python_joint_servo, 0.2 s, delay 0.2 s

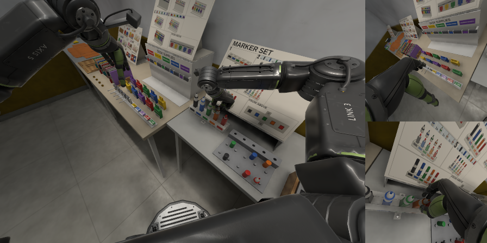R joints 104 42 -110 102 72 -104 135, 493 -284 110, 0 0 -100, 21 -98 0, 23, tips 14 28 124, 24 67 125, 6 66 125, -10 41 57, -22 40 52. L joints 100 28 -70 91 -114 96 -123, 555 99 300, 0 0 -100, -100 0 0, 96, tips 15 12 123, 21 -106 124, 4 -106 125, -13 -107 122, -28 -104 102. Torso joints 378. Base. Camera 101 -17 524, 64 -14 -76, -21 -98 0
right.servo_j([1.809, 0.730, -1.920, 1.789, 1.254, -1.820, 2.364])
right.gripper.move(0.023)
right.move_thumb(0.014, 0.028, 0.124)
right.move_index(0.024, 0.067, 0.125)
right.move_middle(0.006, 0.066, 0.125)
right.move_ring(-0.010, 0.041, 0.057)
right.move_little(-0.022, 0.040, 0.052)
left.servo_j([1.747, 0.484, -1.222, 1.581, -1.985, 1.683, -2.141])
left.gripper.move(0.096)
left.move_thumb(0.015, 0.012, 0.123)
left.move_index(0.021, -0.106, 0.124)
left.move_middle(0.004, -0.106, 0.125)
left.move_ring(-0.013, -0.107, 0.122)
left.move_little(-0.028, -0.104, 0.102)
torso.move(0.378)
base.move(0.000, 0.000, 0.000)

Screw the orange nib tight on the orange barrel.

right.servo_j([1.890, 1.011, -1.996, 2.053, 0.987, -1.347, 1.629])
right.gripper.move(0.027)
right.move_thumb(0.015, 0.026, 0.124)
right.move_middle(0.006, 0.068, 0.125)
right.move_ring(-0.010, 0.040, 0.062)
right.move_little(-0.021, 0.039, 0.057)
left.servo_j([1.747, 0.483, -1.223, 1.579, -1.986, 1.681, -2.143])
